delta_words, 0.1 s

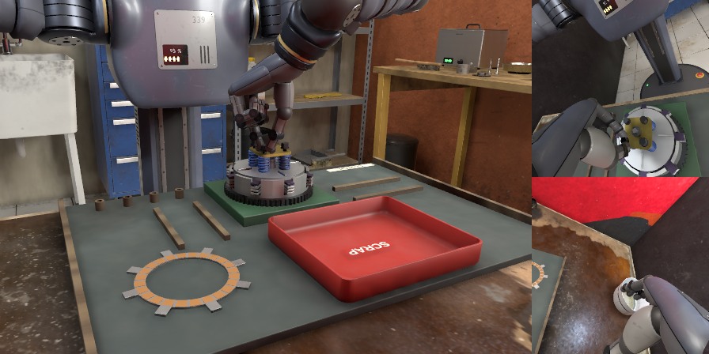R -342 -29 506, 0 100 0, 1 0 -100, 96, tips 15 -12 123, 21 106 124, 4 106 125, -13 107 122, -28 104 102. L 0 159 648, 1 100 0, 84 -1 -54, 0, tips 14 -36 124, 17 -56 125, 6 -44 65, -10 -41 57, -21 -41 52. Camera 268, 1 31 95, 100 -2 0

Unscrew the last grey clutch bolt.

R right 0 tipaway 0 L right 0 ccw 25 tipleft 1t504487496i502514494m500500498r499499499l500500499
